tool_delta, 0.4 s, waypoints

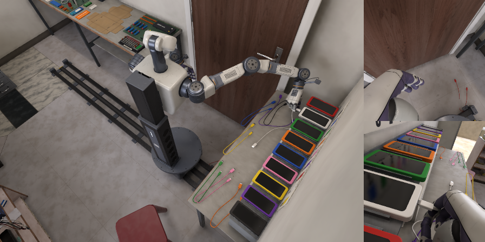R 586 1217 816, 27 90 -35, -71 -6 -70, 0, tips 16 43 106, 19 51 108, 7 45 62, -10 43 55, -22 42 51. L -78 1320 1238, 6 74 -67, -68 -46 -57, 96, tips 15 12 123, 21 -106 124, 4 -106 125, -13 -107 122, -28 -104 102. Base. Camera 2104, -9 84 54, 99 10 0

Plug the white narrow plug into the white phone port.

R499498499505499503500t507526476i507472472m500500500r500500500l500500500 L500500500 B500500500
